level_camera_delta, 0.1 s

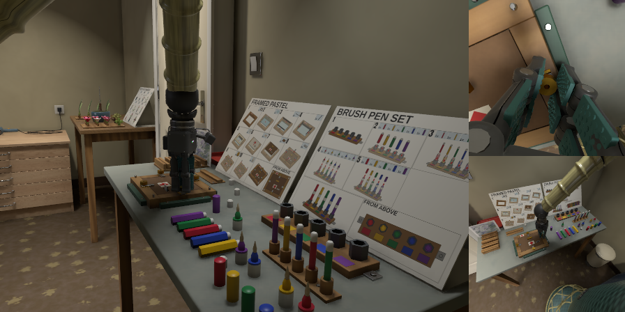R -133 272 918, 0 100 0, -20 0 -98, 16. Camera 1124, 0 21 98, 100 -2 0

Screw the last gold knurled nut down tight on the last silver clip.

R499500500500537500515
